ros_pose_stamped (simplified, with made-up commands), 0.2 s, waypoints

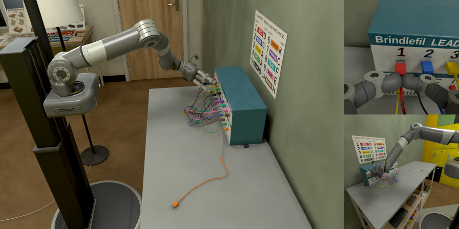R 767 314 156, 89 -7 -46, -6 -100 3, 0, tips 0 -12 158, 30 110 169, 0 9 161, -30 109 169. Base. Camera 477 -1133 893, 3 83 -55, 100 -7 -5
pose: {position: {x: 0.7668, y: 0.3144, z: 0.1564}, orientation: {x: 0.854, y: -0.019, z: 0.519, w: 0.029}}
gripper: {position: 0.0000}
thumb: {thumb_x: 0.0000, thumb_y: -0.0117, thumb_z: 0.1584}
index: {index_x: 0.0303, index_y: 0.1095, index_z: 0.1687}
middle: {middle_x: 0.0000, middle_y: 0.0086, middle_z: 0.1609}
ring: {ring_x: -0.0303, ring_y: 0.1095, ring_z: 0.1687}
base: {forward: 0.0000, left: 0.0000, turn_left: 0.000}

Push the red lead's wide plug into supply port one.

pose: {position: {x: 0.7688, y: 0.3133, z: 0.1564}, orientation: {x: 0.853, y: -0.018, z: 0.521, w: 0.030}}
thumb: {thumb_x: 0.0000, thumb_y: -0.0081, thumb_z: 0.1563}
index: {index_x: 0.0303, index_y: 0.1087, index_z: 0.1691}
middle: {middle_x: 0.0000, middle_y: 0.0028, middle_z: 0.1582}
ring: {ring_x: -0.0303, ring_y: 0.1092, ring_z: 0.1690}
